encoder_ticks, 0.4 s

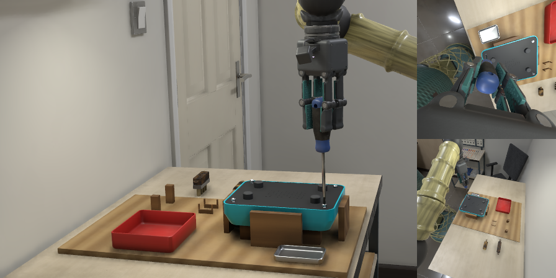R joints 111 20 101 114 -64 -97 -135, 508 112 1109, -1 1 -100, 80 -61 -1, 31. Torso joints 529. Base. Camera 395 1362 1339, 25 -95 -20, -97 -25 -4
3310,2273,3192,3340,1314,944,508,31,529,0,0,2048

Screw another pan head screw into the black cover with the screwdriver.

3356,2277,3141,3340,1338,985,814,0,529,0,0,2048
